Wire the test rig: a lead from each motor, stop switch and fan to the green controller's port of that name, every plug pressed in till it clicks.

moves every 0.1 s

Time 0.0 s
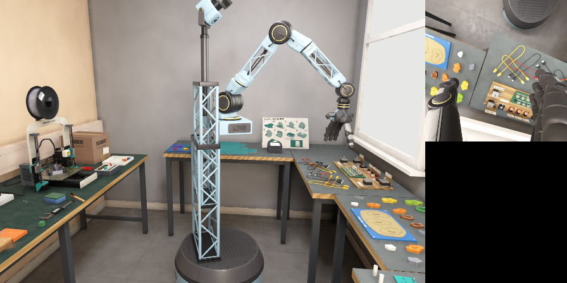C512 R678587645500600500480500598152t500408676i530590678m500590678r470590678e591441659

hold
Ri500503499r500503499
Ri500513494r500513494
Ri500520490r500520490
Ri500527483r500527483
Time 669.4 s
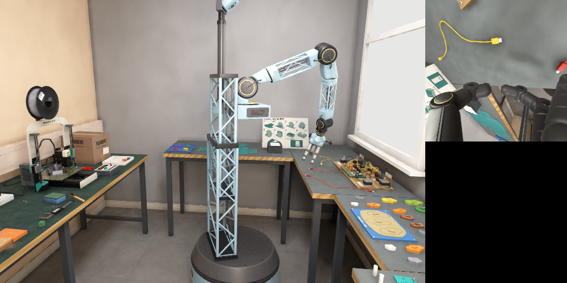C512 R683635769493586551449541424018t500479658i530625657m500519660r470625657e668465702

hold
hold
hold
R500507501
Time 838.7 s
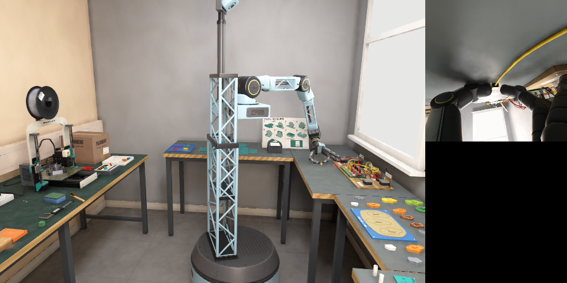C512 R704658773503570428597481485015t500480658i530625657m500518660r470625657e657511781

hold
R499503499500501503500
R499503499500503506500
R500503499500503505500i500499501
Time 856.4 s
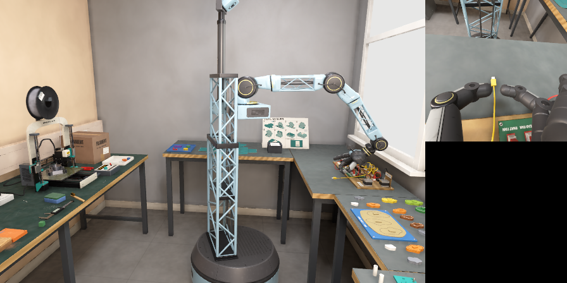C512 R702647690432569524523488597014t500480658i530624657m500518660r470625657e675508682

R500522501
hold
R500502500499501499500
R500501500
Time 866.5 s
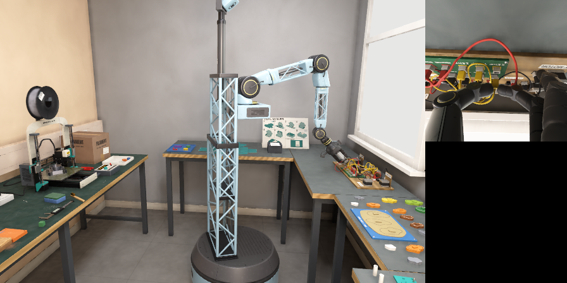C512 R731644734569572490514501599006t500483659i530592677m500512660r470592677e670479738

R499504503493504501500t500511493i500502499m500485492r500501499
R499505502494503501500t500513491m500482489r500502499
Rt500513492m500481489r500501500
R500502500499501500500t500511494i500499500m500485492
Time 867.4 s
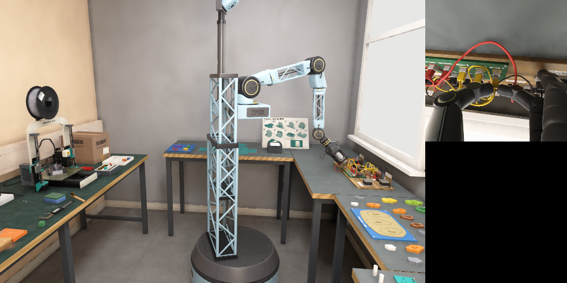C512 R730646735568571482518507598006t500483659i530594677m500512661r470593677e668481748

R500501499504500499500
R500503499
R499504499
R499503500t500512492m500483490r500501500
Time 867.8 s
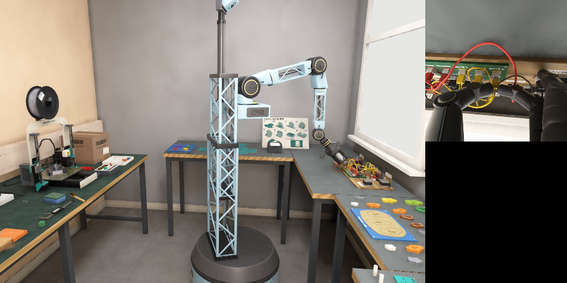C512 R730647734569571485518504598006t500483659i530594677m500512661r470594676e670482745

Rt500514491m500481488
Rt500515490m500478486
Rt500517489m500475484
Rt500519487m500473481
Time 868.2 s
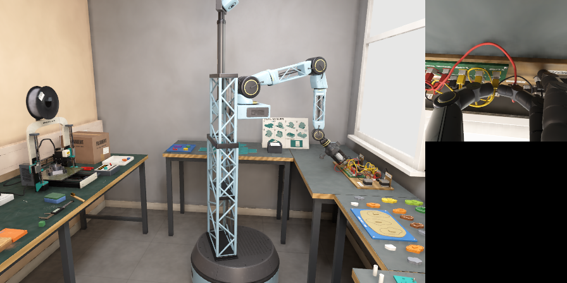C512 R730647734569571485518504598006t500483659i530594677m500512660r470595676e670482745

Rt500521486m500471479
R500503500
R500504501
Rm500471479
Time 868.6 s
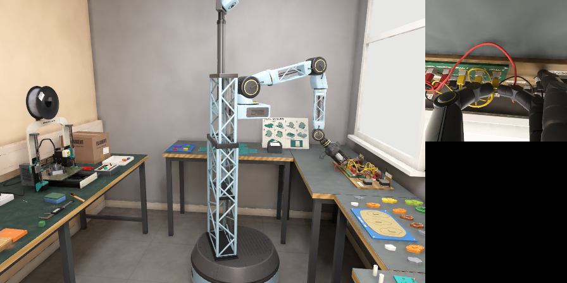C512 R730647734569571485518504598005t500483660i530594677m500512660r470595676e670483745

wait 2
R500501500t500520486m500472481
R500500500t500518488m500475484
R500499500t500514490i500508496m500481488r500507497
Rt500506495i500517491m500494495r500517491
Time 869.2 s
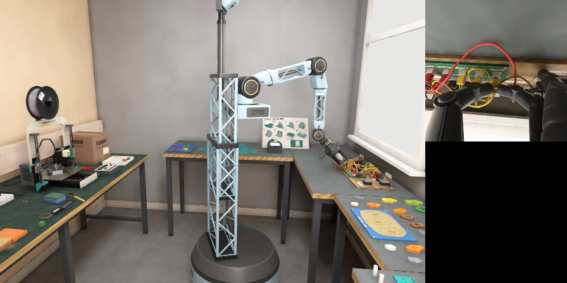C512 R730647734569571485518504598005t500483660i530596676m500512660r470596675e670482745

Rt500500497i500528482m500503499r500522487
Rt500499498m500505500r500518488
R500499500i500512491m500505500r500520484
R500499500500499500500t500498499i500505496m500503500r500512490
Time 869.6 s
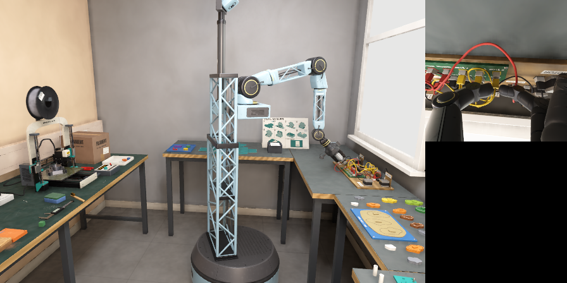C512 R730647734569571485518504598010t500482658i530622659m500516660r470620661e670482745

R500496499500497501500t500499500m500501500r500506495
R500492499501494501500m500499500
R501492498502487501500r500499501
R502495498502480501500i500502498r500499501e507492456
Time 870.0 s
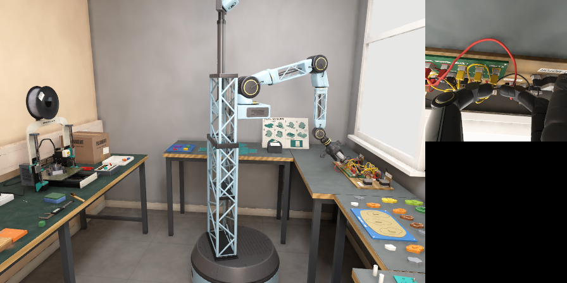C512 R730645734569572493508503600012t500481658i530623659m500516660r470626656e670479739

R504497497502476500500t500501500
R505498498502477499500
R505499499502482498500
R504500499502487498500t500502500i500502498m500499500
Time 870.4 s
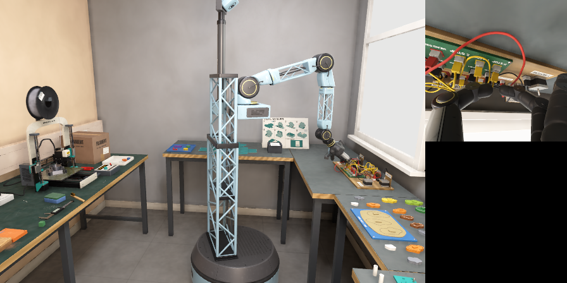C512 R732644734568571515477501597011t500482658i530623659m500516660r470625657e673478722

R503500499501492499500t500505500m500496500
R502500500501497500500m500496500
Rt500504500m500496500
Rt500504500m500495500
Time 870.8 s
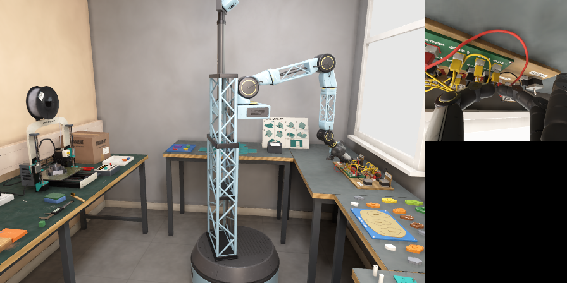C512 R732644734568571520471500596003t500486658i530622660m500512660r470625657e673479717

Rt500504500
Rt500504500m500495500
R500502501t500504500m500495500
R500504500t500504500m500495500
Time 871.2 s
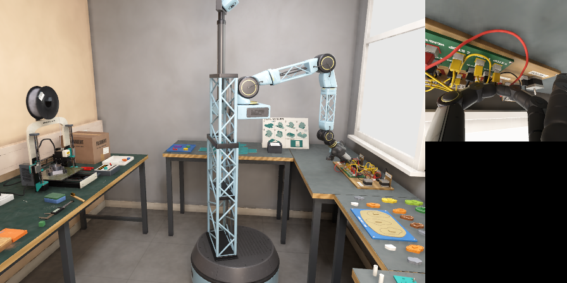C512 R733644734568571521471500596000t500489659i530622660m500508661r470625657e673479717

R500505500t500505499m500494499
R500505500t500506499
R499507500
R499508500t500501498m500495497r500499501
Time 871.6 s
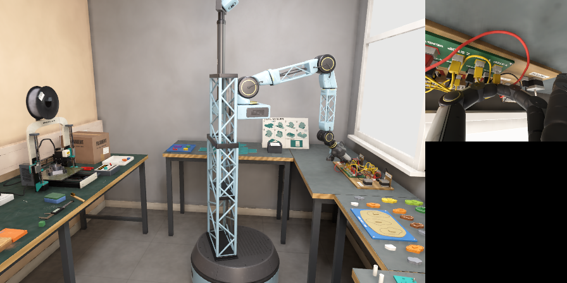C512 R733645734568570521471500596000t500491659i530622660m500509662r470625657e674480717

R499509501t500503497i500500499m500492495r500495504
R498511501i500495504m500490494r500493506
R498512500i500492506m500491495r500492506
R498512500t500504499i500493505r500492506
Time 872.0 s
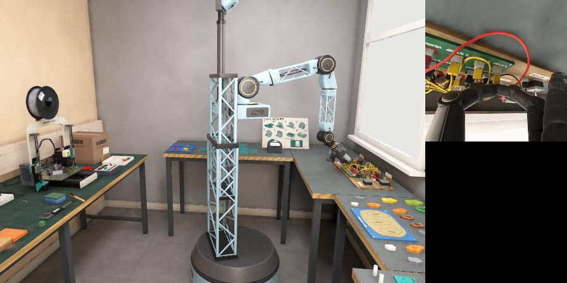C512 R733646734568570521471500596000t500490657i530614666m500508661r470618662e674482718

R498514500i500496503r500492506
R498514500r500492505
R499513500i500501499m500491497r500492505
Rr500492505
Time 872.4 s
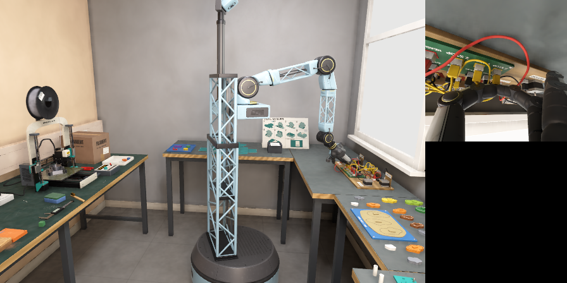C512 R732647734568570521471500596000t500490656i530608670m500508660r470608669e674482718

Rr500492505
Rr500492505
R500511500i500506496r500493503
R500504500t500501500i500510493m500495498r500503498e501503496
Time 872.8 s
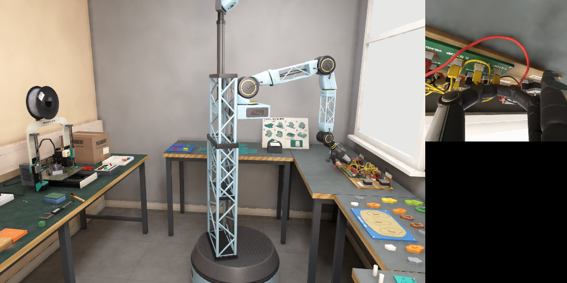C512 R732647734568571521471500596000t500490656i530604673m500508660r470599674e674482718

R500496500t500495502i500517487m500503500r500516490e499495495
R495486498t500492501i500514490m500507500r500517490
R488476496t500492501m500507500r500519486
R480466494t500494501i500505496
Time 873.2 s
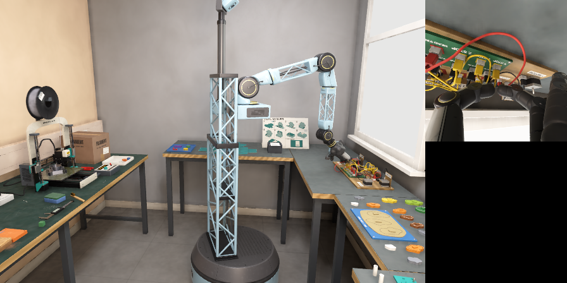C512 R730641734568571521471500596006t500484657i530618663m500513660r470616664e673476717

R474460494500502501500t500499500i500506494m500501500r500509493
R471458494500509505500t500497500i500506495m500503500r500504497e478449506
R469458496500516510500t500494500m500506500
R468460497500521512500t500491501m500509500
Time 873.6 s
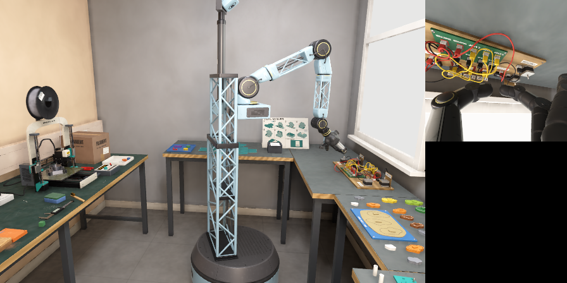C512 R718623731564575513483498598014t500480657i530624657m500518660r470625657e663455719

R468463497499523512500t500489501m500511500
R472469498498520510500
R478476499498514506500
R487487499499508503500t500497500
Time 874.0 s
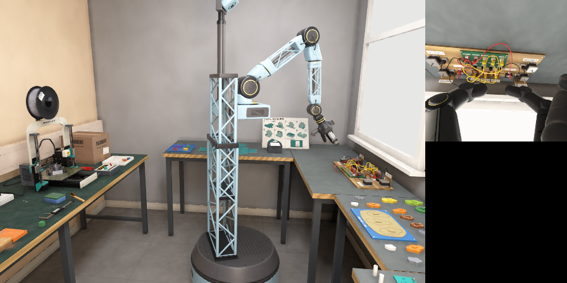C512 R706610729555583495510499600034t500471658i530625657m500528660r470625657e649438733

R496495499
R500500500
hold
hold
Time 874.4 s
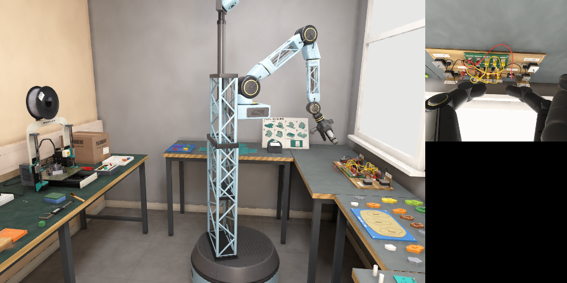C512 R705609729554584493513500599036t500469658i530625657m500528660r470625657e648436735

hold
hold
hold
hold
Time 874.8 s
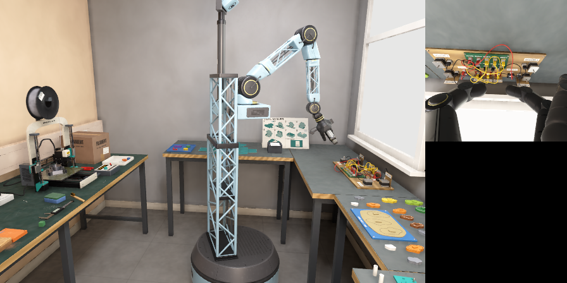C512 R705609729554584493513500599036t500469658i530625657m500528660r470625657e648436735

hold
hold
hold
hold
